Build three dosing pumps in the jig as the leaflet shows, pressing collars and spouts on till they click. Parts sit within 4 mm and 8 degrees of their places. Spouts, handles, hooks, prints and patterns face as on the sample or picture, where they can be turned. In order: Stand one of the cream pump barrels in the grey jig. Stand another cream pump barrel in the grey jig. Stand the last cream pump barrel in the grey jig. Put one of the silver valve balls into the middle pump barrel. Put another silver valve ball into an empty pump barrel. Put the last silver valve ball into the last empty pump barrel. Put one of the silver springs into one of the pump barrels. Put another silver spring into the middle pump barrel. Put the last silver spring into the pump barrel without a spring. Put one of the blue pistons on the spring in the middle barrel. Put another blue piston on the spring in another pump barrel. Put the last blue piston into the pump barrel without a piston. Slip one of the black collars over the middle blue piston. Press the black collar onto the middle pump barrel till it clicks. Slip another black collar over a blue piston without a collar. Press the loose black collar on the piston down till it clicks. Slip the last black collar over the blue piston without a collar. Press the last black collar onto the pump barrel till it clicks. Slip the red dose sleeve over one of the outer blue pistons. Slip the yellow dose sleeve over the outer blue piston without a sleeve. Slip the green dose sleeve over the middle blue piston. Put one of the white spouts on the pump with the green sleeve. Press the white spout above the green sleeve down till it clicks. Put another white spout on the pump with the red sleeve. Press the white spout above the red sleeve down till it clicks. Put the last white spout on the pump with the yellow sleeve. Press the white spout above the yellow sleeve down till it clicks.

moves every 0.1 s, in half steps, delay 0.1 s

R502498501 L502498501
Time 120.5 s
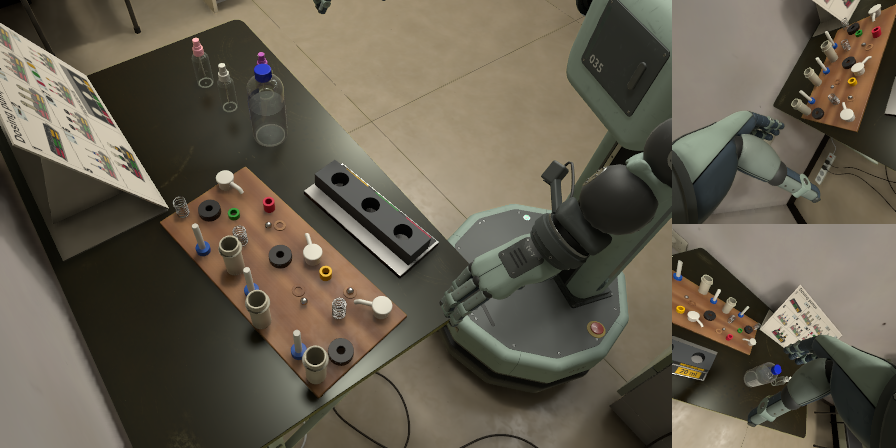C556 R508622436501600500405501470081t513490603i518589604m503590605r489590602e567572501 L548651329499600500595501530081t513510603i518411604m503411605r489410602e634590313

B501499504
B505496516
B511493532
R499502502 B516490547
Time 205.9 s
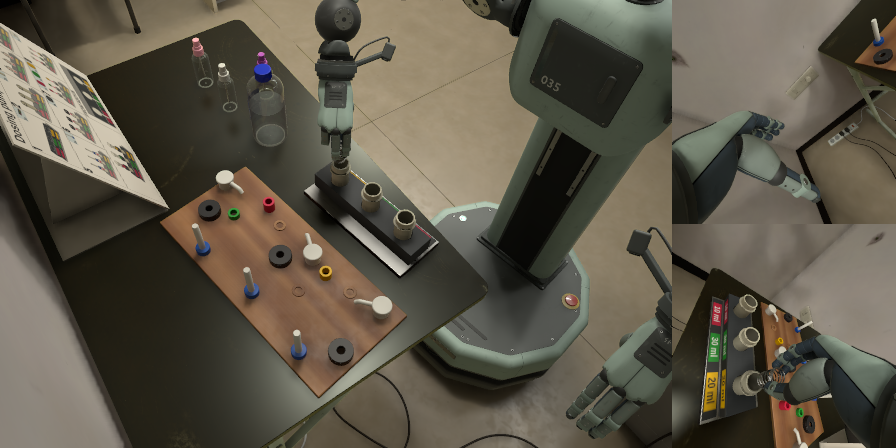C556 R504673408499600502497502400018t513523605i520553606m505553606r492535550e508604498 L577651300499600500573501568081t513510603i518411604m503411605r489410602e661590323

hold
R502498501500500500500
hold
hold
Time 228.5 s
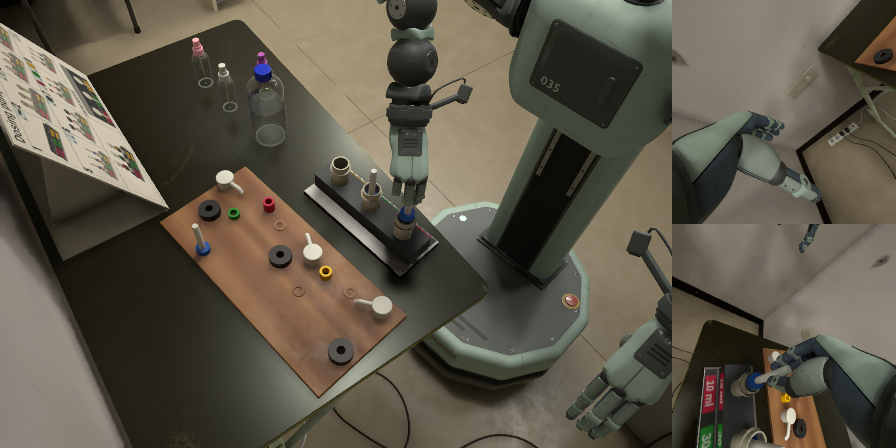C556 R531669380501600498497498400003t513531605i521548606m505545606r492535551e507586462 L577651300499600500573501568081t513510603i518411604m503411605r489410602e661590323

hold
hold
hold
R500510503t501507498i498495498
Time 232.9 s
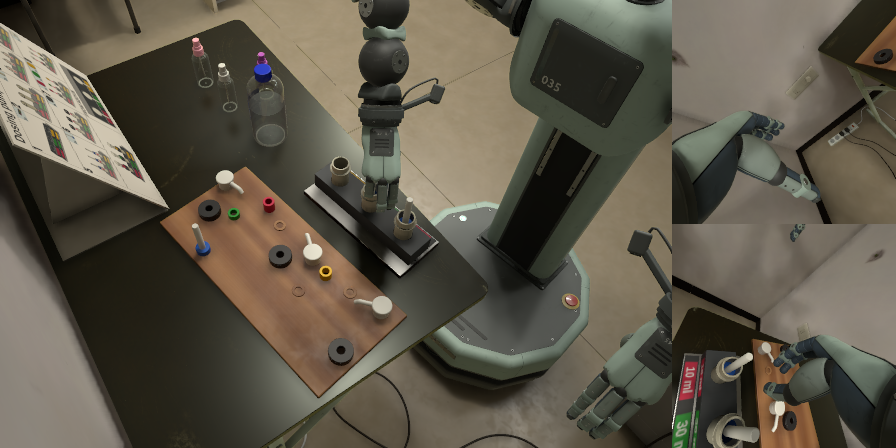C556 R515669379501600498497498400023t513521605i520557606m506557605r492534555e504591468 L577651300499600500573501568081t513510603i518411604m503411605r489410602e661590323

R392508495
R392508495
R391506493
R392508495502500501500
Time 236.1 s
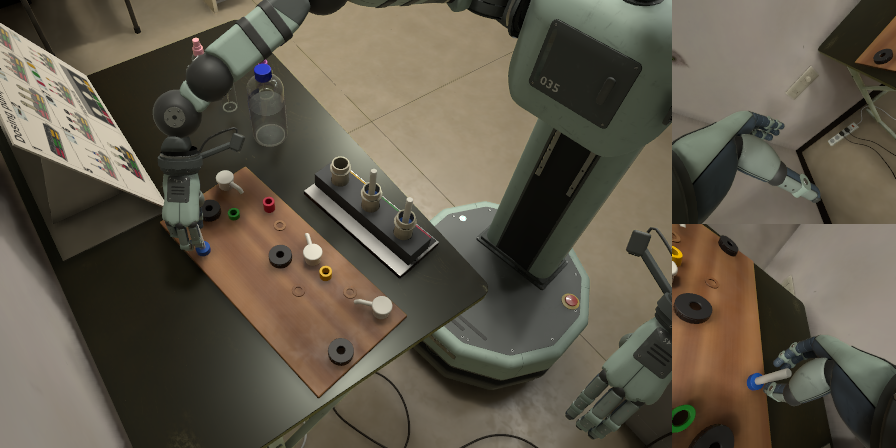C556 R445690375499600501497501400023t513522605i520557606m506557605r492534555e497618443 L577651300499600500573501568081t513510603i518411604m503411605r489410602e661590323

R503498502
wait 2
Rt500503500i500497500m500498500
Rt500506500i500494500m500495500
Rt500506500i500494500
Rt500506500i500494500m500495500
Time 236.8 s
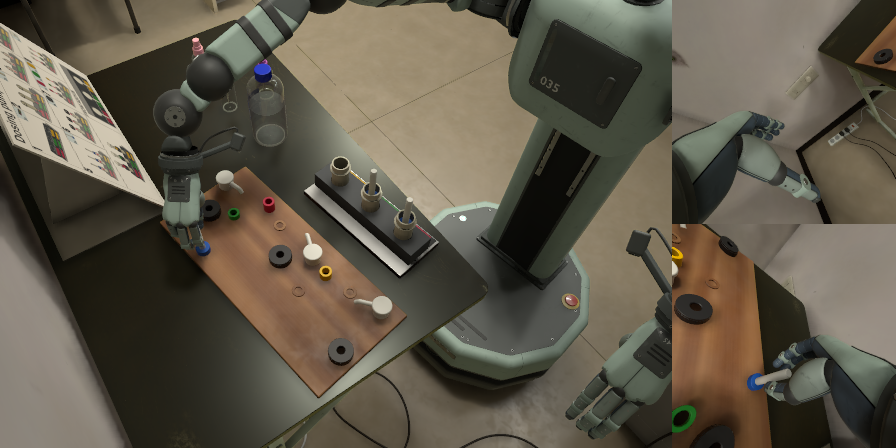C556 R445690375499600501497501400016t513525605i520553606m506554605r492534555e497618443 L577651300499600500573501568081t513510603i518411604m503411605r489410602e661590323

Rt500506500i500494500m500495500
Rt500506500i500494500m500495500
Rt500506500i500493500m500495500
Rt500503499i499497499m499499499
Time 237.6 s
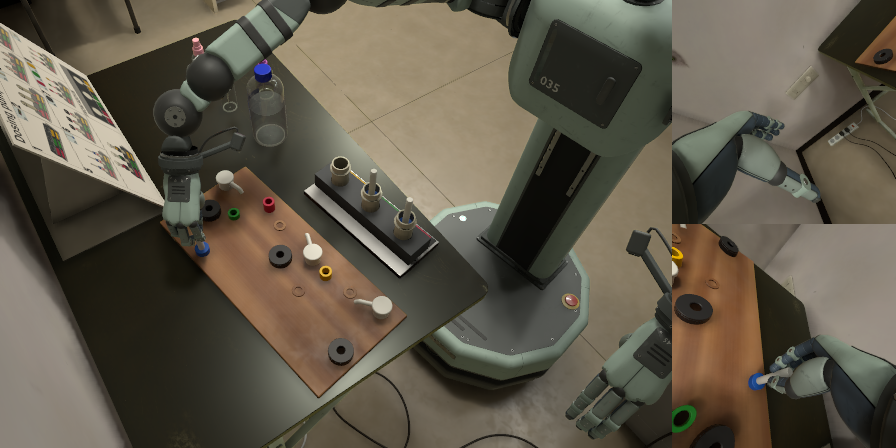C556 R445690375499600501497501400004t513531604i520546605m505549605r492534554e497618443 L577651300499600500573501568081t513510603i518411604m503411605r489410602e661590323

R519468512
R545464527
R574464542r500501498e499446583
R589464552
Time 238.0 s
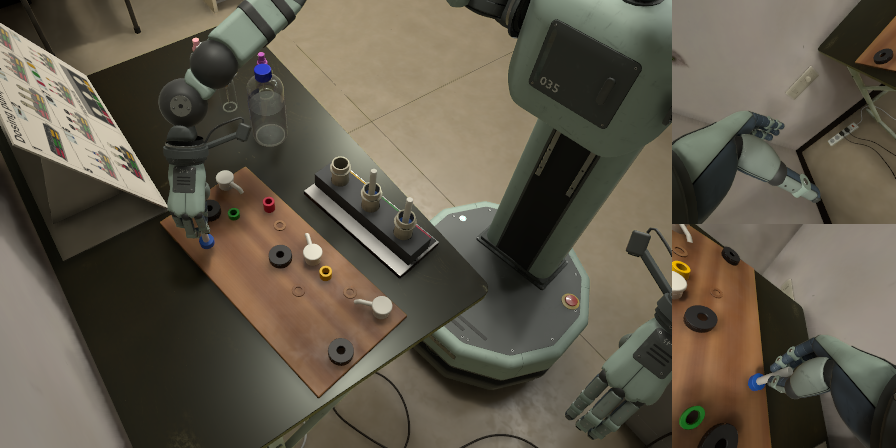C556 R452684379499600501497501400004t513531605i520546606m505549605r492534552e497608455 L577651300499600500573501568081t513510603i518411604m503411605r489410602e661590323

R593462553500498500500
R595464554
R596464552
R595466554
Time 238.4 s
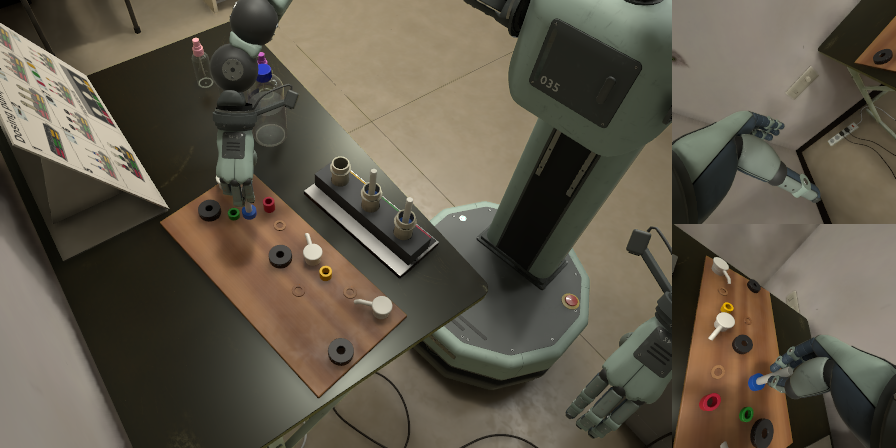C556 R471676390498600501497501400004t513531605i520546606m505549605r492535551e501600475 L577651300499600500573501568081t513510603i518411604m503411605r489410602e661590323

R593464553
R593464553e522504576
R592464552
R587466551
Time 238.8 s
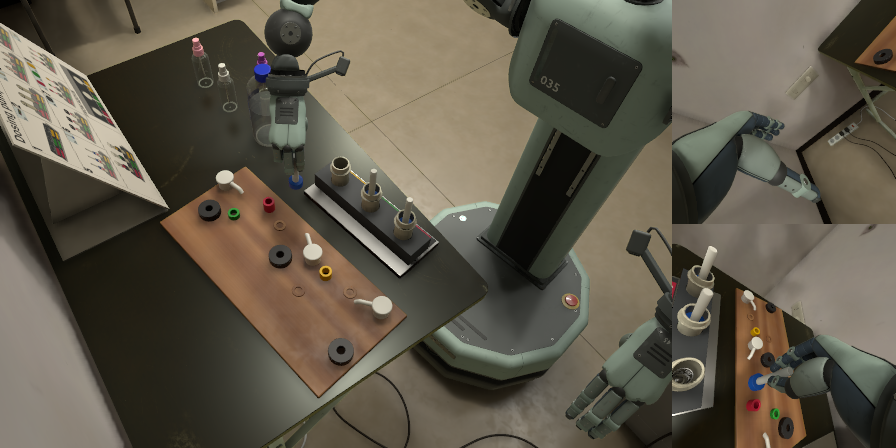C556 R491668400498600501497501400004t513531605i520546606m505549605r492535551e507600492 L577651300499600500573501568081t513510603i518411604m503411605r489410602e661590323

R578474546501498498500e516526554
R554496532e506534535
R528514517t500504499
R511514506
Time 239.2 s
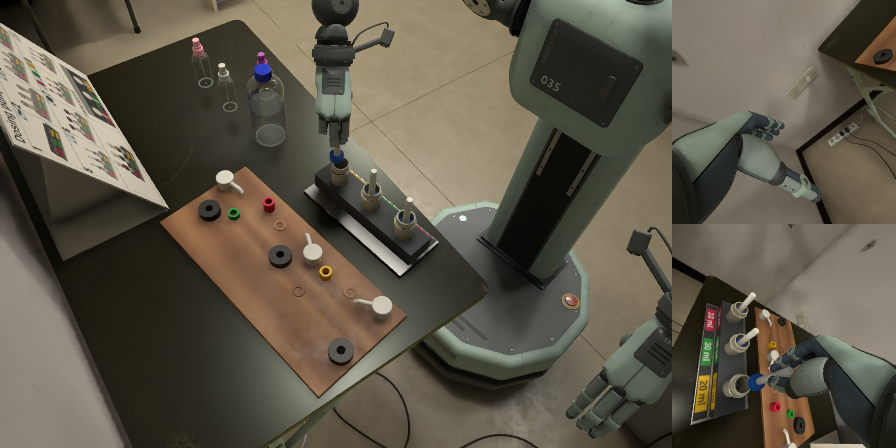C556 R504665408499600501498501400004t513531605i520546606m505549605r492535551e509606500 L577651300499600500573501568081t513510603i518411604m503411605r489410602e661590323

hold
hold
R503500502
R502506504500500497500
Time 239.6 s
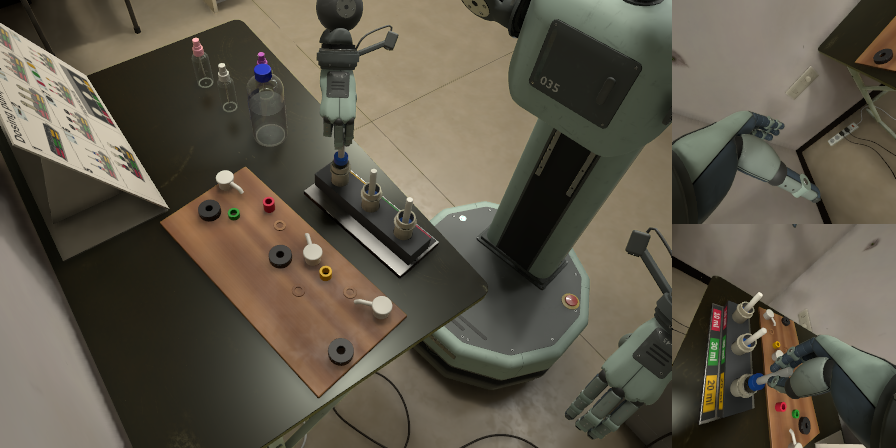C556 R505667408499600501498501400004t512531605i520546606m505549605r492535551e509606500 L577651300499600500573501568081t513510603i518411604m503411605r489410602e661590323

R499512504499500494500
R498514503
R499512502
hold
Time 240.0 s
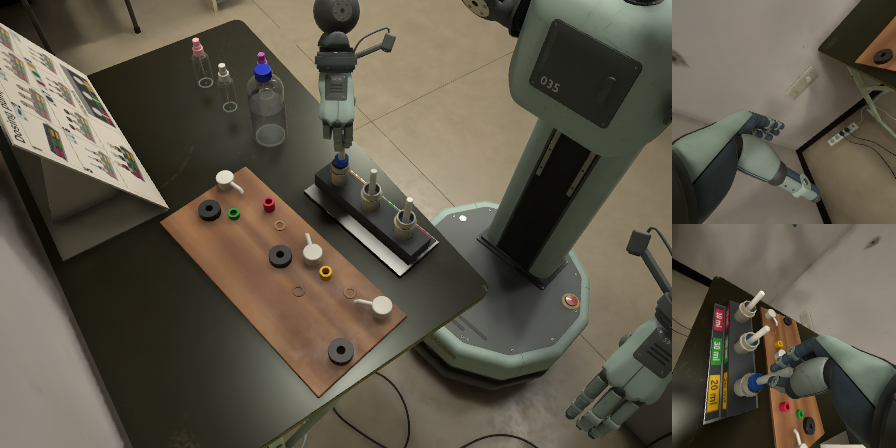C556 R505669409502600501498501400004t512531605i520546606m505549605r492535551e508608500 L577651300499600500573501568081t513510603i518411604m503411605r489410602e661590323

hold
hold
R502510501t500509497i499495498m500496498
R502522501t500510496m500495498r500501498
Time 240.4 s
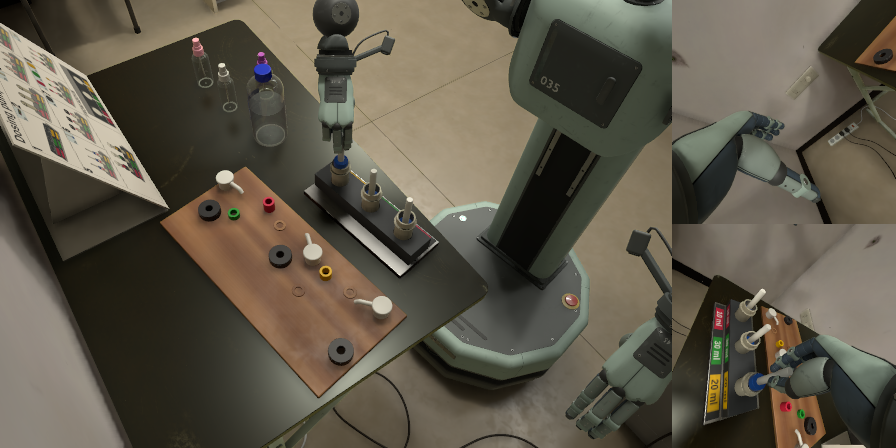C556 R505670409502600501498501400004t512531605i520546606m505549605r492535551e508608500 L577651300499600500573501568081t513510603i518411604m503411605r489410602e661590323

R503526502t500510496i499495498
R503526502t501510497
R500522503r500500498
R500516503
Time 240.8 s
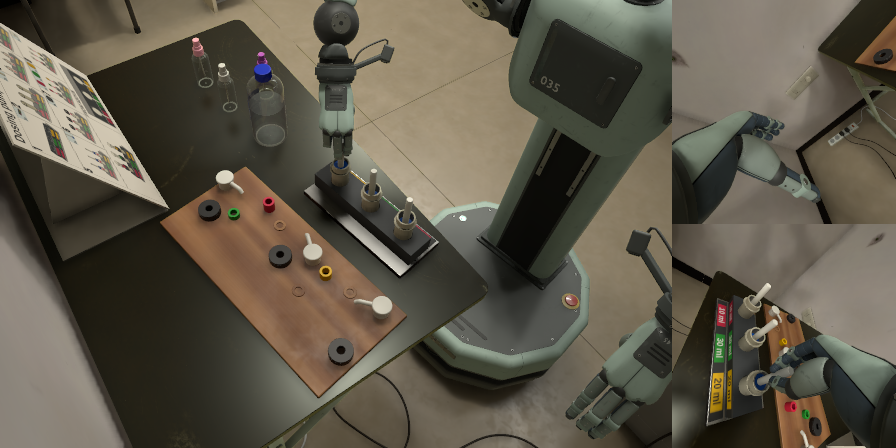C556 R505675409502600501498501400003t512532604i520545605m505549605r492536549e508610500 L577651300499600500573501568081t513510603i518411604m503411605r489410602e661590323

R502508501
hold
hold
hold
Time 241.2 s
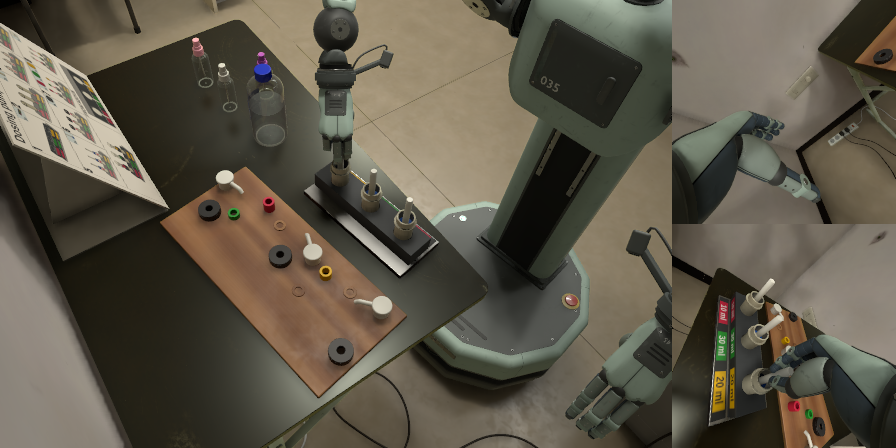C556 R505677409502600501498501400003t512532604i520545605m505549605r492536547e507610500 L577651300499600500573501568081t513510603i518411604m503411605r489410602e661590323

hold
hold
hold
hold
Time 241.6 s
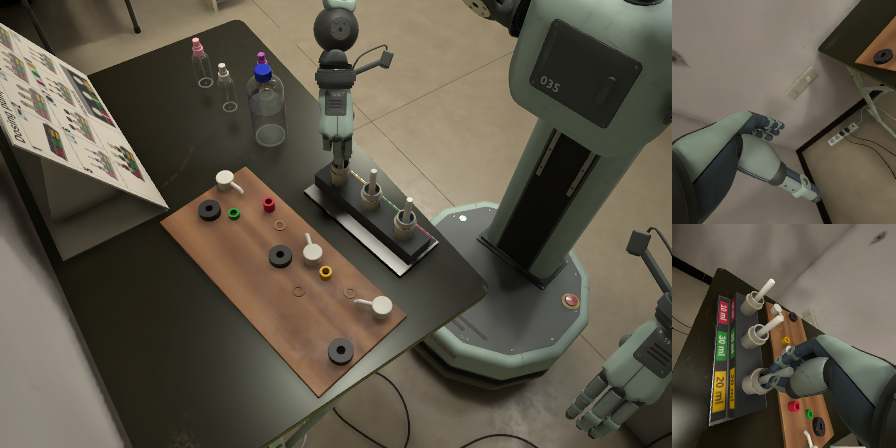C556 R505677409502600501498501400003t512532604i520545605m505549605r492536547e507610500 L577651300499600500573501568081t513510603i518411604m503411605r489410602e661590323

hold
hold
hold
hold
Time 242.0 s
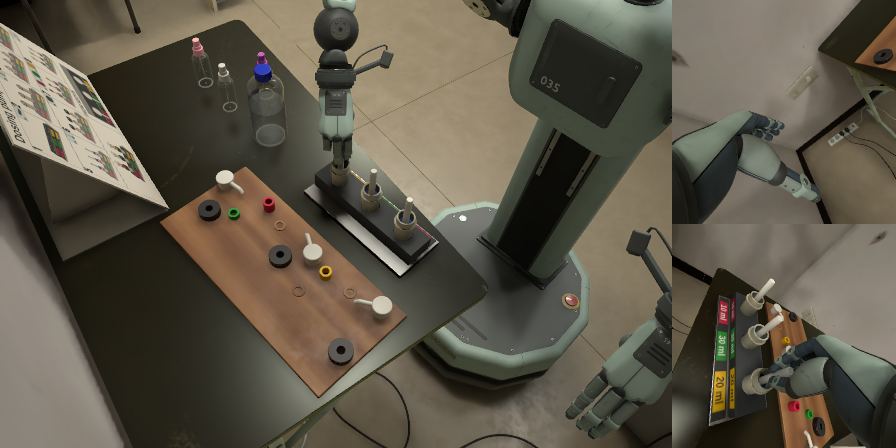C556 R505677409502600501498501400003t512532604i520545605m505549605r492536547e507610500 L577651300499600500573501568081t513510603i518411604m503411605r489410602e661590323

hold
Rt501506498i499498499m500497499
Rt500501500i500499500m500499500
Rt500499500i500501500m500501500
hold
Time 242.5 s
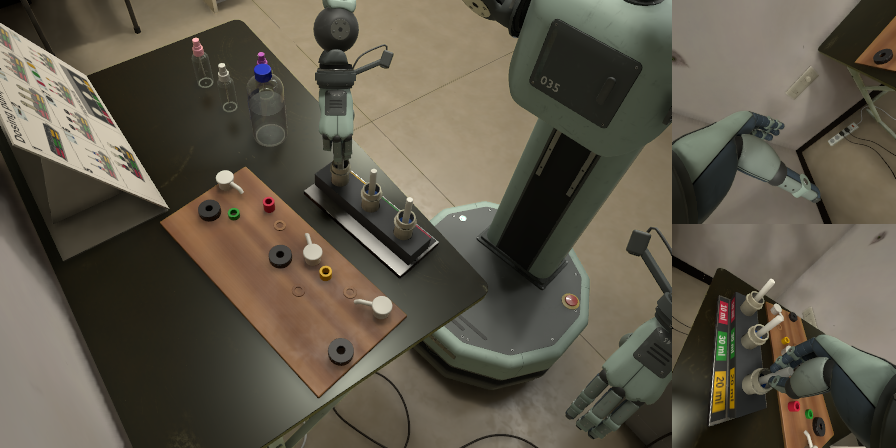C556 R505677409502600501498501400004t512531605i520546605m505549605r492536547e507610500 L577651300499600500573501568081t513510603i518411604m503411605r489410602e661590323

Rt500499500i500501500m500502500
Ri500502500
Rt500496500i500505500m500505500
Rt501492500i500510500m500508500r500499504
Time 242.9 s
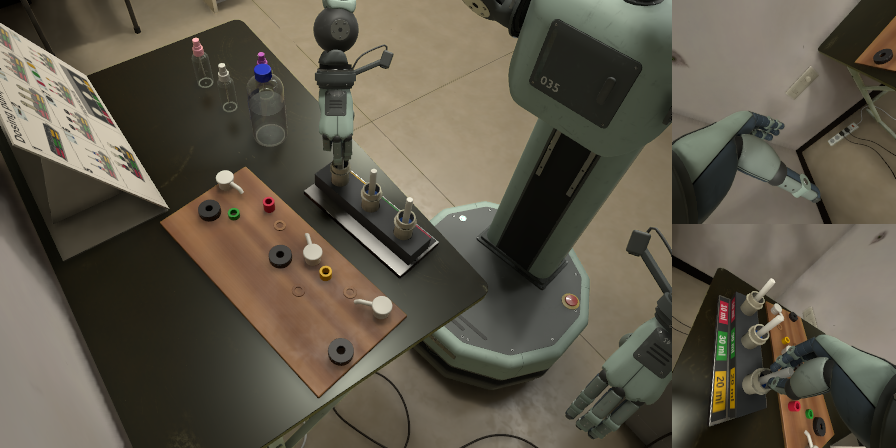C556 R505677409502600501498501400007t512529605i520548605m505551605r492536547e507610500 L577651300499600500573501568081t513510603i518411604m503411605r489410602e661590323

Rt501489500i500512500m500511500r500498505
Rt501488500i500512500m500511500r500498505
Rt500488500i500512500m500511500r500499505
Rt500489500i500511500m500511500
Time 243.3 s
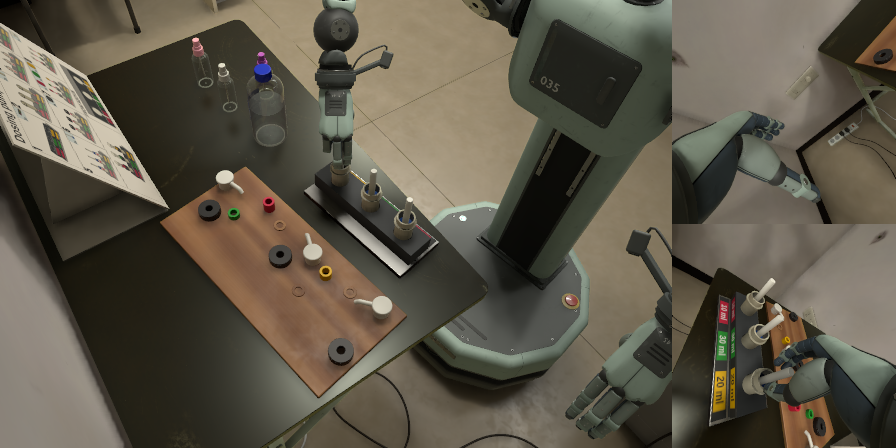C556 R505677409502600501498501400032t512518605i520561605m505564605r492533552e507610500 L577651300499600500573501568081t513510603i518411604m503411605r489410602e661590323

Rm500507500
Rm500503500
Rm500499500
Rm500499500
